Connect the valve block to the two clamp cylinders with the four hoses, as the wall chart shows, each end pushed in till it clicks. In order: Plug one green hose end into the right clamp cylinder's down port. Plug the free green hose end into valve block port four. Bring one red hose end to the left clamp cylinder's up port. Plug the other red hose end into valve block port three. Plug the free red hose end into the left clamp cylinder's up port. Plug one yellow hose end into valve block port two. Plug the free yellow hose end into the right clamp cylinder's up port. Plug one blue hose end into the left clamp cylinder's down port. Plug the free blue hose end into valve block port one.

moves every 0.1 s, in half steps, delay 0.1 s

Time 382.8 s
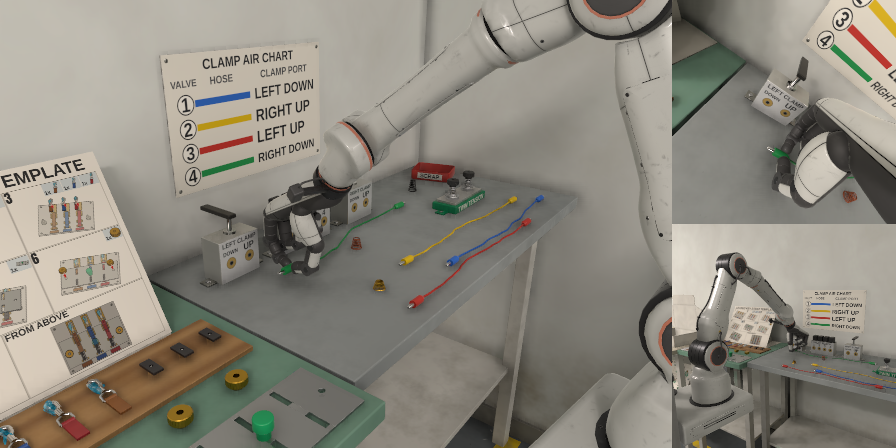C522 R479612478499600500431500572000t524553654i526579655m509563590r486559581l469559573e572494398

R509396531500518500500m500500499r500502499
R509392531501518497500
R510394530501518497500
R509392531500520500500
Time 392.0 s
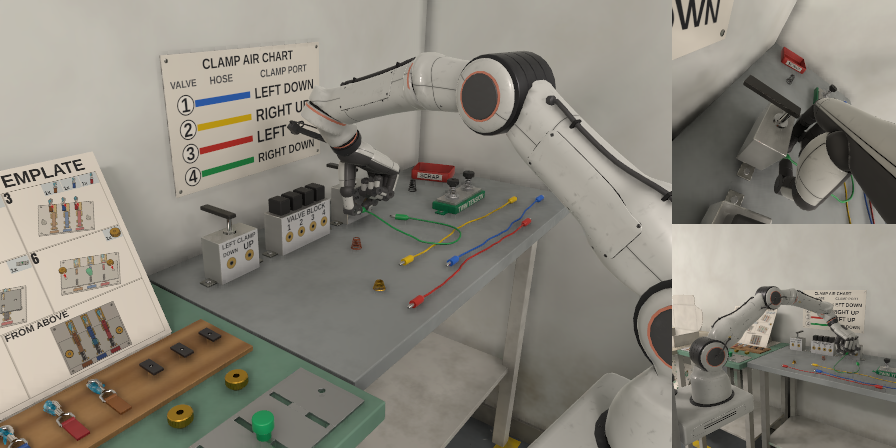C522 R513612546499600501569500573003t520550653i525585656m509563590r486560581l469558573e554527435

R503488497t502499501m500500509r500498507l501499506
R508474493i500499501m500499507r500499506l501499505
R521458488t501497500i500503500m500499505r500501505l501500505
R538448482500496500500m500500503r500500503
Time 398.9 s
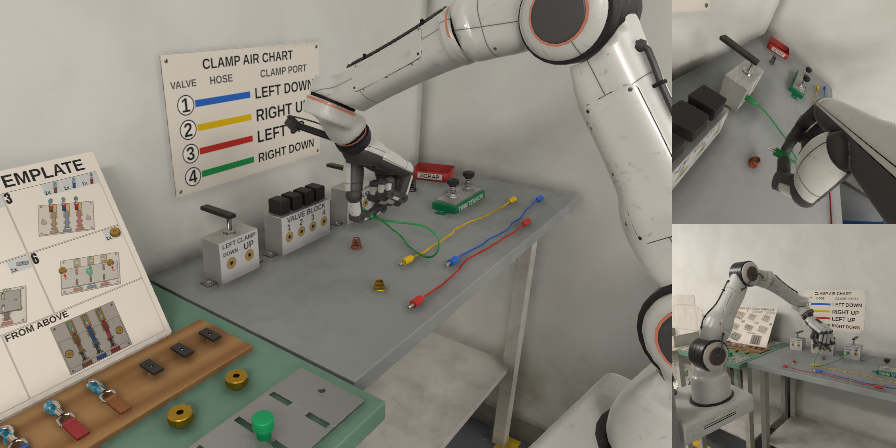C522 R515603510500600500567500574000t524554653i526580656m509564589r486561580l469559572e563502411

R459532535
R457532536
R461524533503500501500
R467514526
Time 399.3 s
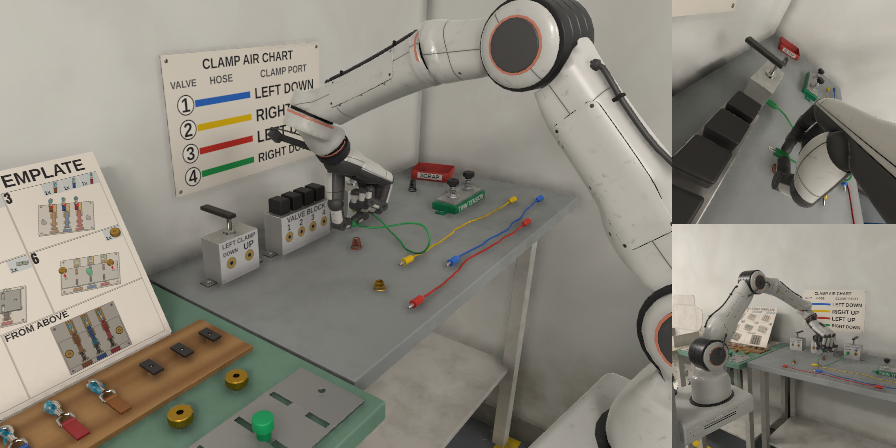C522 R506610517500600499567501574000t524554653i526580656m509564589r486561580l469559572e555511419

R475506519
R489502510
hold
hold
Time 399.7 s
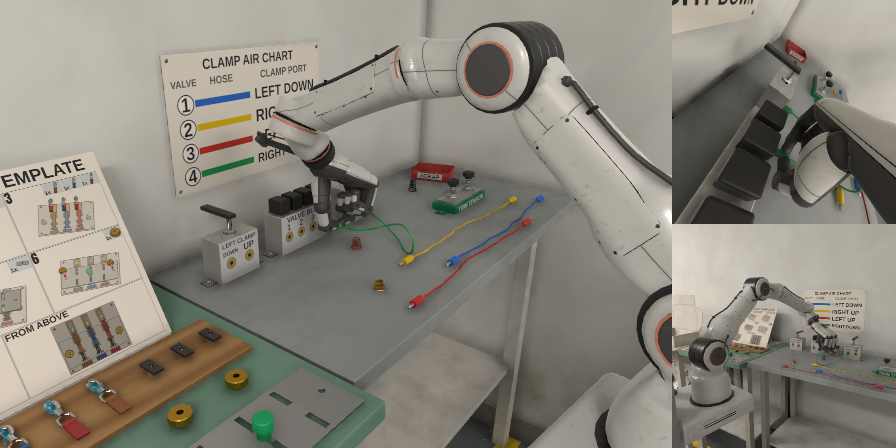C522 R500612522500600500567500574000t524554653i526580656m509564589r486561580l469559572e551517423

R502498499501498502500
hold
Rt504525486i506474482
hold
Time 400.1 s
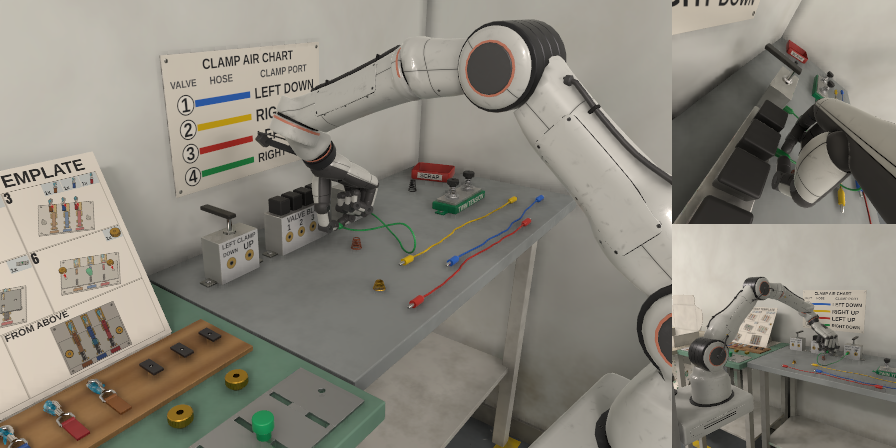C522 R500612522499600500566500575000t524554653i526580656m509564589r486561580l469559572e551516423

hold
hold
hold
hold
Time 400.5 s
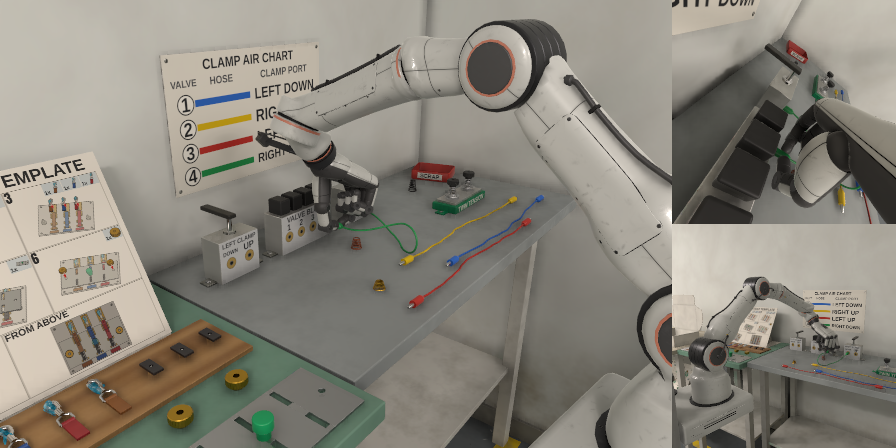C522 R500612522499600500566500575000t524554653i526580656m509564589r486561580l469559572e551516423

hold
hold
hold
hold
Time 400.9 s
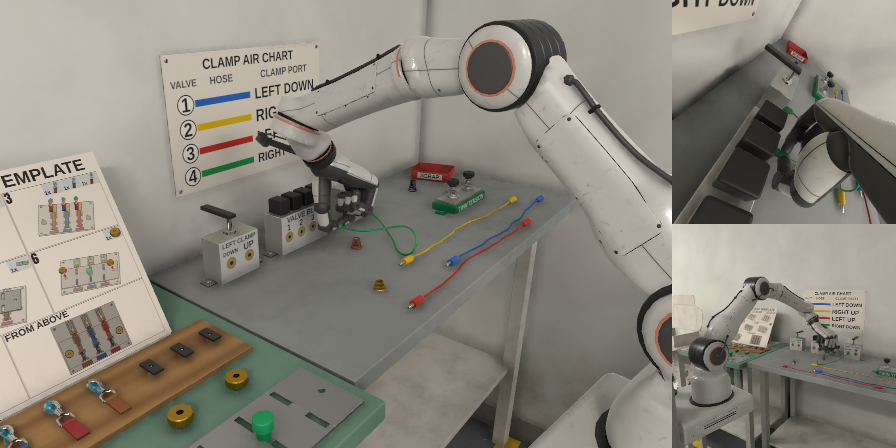C522 R500612522499600500566500575000t524554653i526580656m509564589r486561580l469559572e551516423

hold
hold
hold
hold
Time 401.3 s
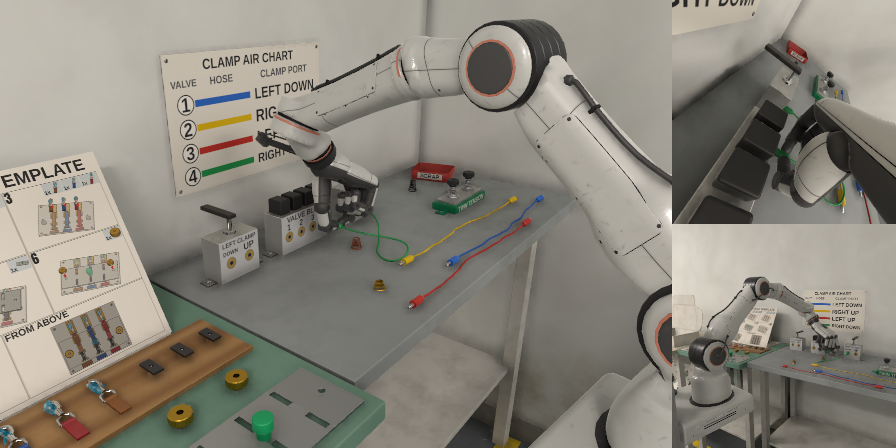C522 R500612522499600500566500575000t524554653i526580656m509564589r486561580l469559572e551516423

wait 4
R502496499
R502496499501502502500
R497496503
R494498506
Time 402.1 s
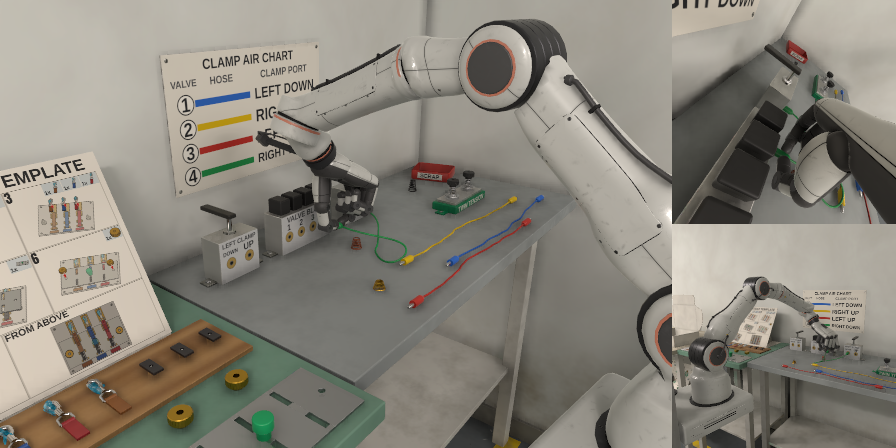C522 R500612522499600500567501575000t524554653i526580656m509564589r486561580l469559572e551516422

R490498508
R489498506
R486498509
R481496511
